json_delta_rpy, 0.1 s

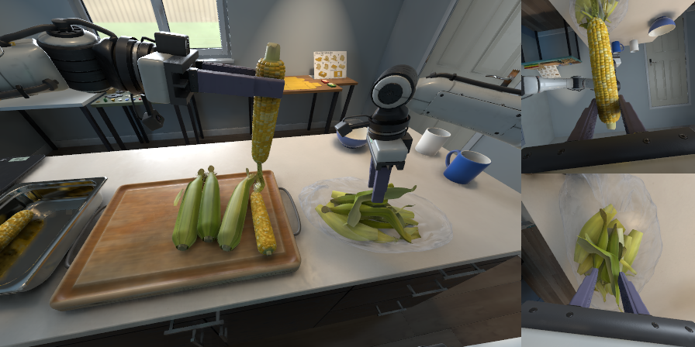R 413 -381 106, -12 -22 -97, 89 -46 0, 44. L 450 -99 372, -9 -99 -14, 100 -9 -2, 43. Base. Head -12 41. Camera 153 -17 453, 74 -16 -66, -21 -98 0

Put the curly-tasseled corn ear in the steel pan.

{"left": {"grip": 0.03}}
